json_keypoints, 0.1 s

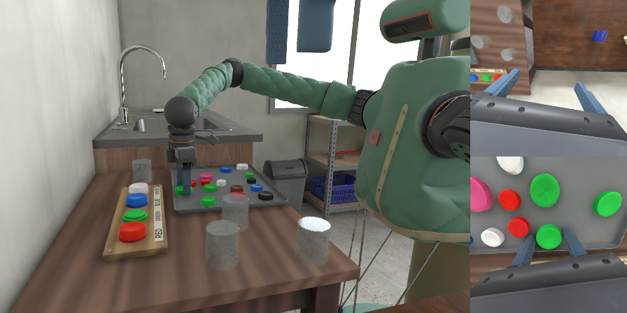R 712 -6 19, 0 0 -100, -34 94 0, 57. L 559 522 334, 0 0 -100, 0 100 0, 110. Camera 621 776 301, -7 -97 -24, -100 6 1
{"right": {"points": [712.0, -6.3, 139.2, 724.7, -42.4, 19.1, 698.3, 29.9, 19.2]}, "left": {"points": [559.2, 522.1, 453.7, 558.9, 587.0, 333.7, 558.9, 457.0, 333.8]}}

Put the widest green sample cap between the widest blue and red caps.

{"right": {"points": [712.0, -6.0, 139.8, 722.3, -35.5, 19.8, 700.8, 23.6, 19.9]}, "left": {"points": [559.0, 522.2, 453.9, 558.7, 587.0, 333.8, 558.6, 457.0, 334.0]}}
